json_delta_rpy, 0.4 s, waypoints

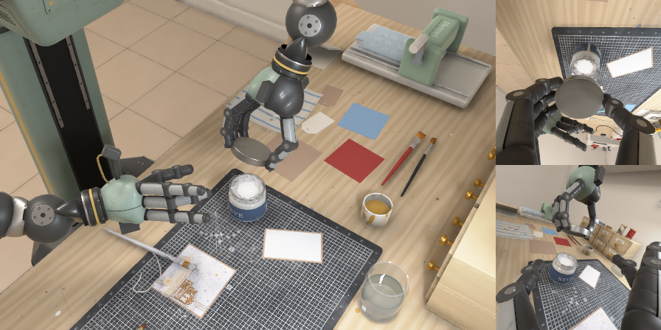R 516 -161 126, 55 83 -2, 74 -48 46, 104, tips 0 -62 145, 23 99 132, 0 60 147, -23 99 132. L 563 -55 148, -14 -44 -89, 99 -10 -10, 64, tips 0 43 145, 23 -31 146, 0 -39 146, -23 -33 146. Camera 918 -558 772, -40 55 -74, 81 59 0

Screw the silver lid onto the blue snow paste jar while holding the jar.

{"right": {"position": {"x": 3.0, "y": 6.8, "z": -55.7}, "rotation": {"roll": 7.4, "pitch": 23.4, "yaw": -0.9}, "thumb": {"thumb_x": 0.0, "thumb_y": -0.6, "thumb_z": -0.4}, "index": {"index_x": 0.0, "index_y": 3.4, "index_z": -3.3}, "middle": {"middle_x": 0.0, "middle_y": -0.1, "middle_z": -0.1}, "ring": {"ring_x": 0.0, "ring_y": 3.4, "ring_z": -3.3}}, "left": {"position": {"x": -1.9, "y": -22.5, "z": -17.9}, "rotation": {"roll": 23.4, "pitch": -7.3, "yaw": 4.5}, "grip": 0.39, "thumb": {"thumb_x": 0.0, "thumb_y": -32.7, "thumb_z": -7.9}, "index": {"index_x": 0.0, "index_y": 18.7, "index_z": -4.8}, "middle": {"middle_x": 0.0, "middle_y": 18.7, "middle_z": -3.0}, "ring": {"ring_x": 0.0, "ring_y": 18.7, "ring_z": -4.0}}}
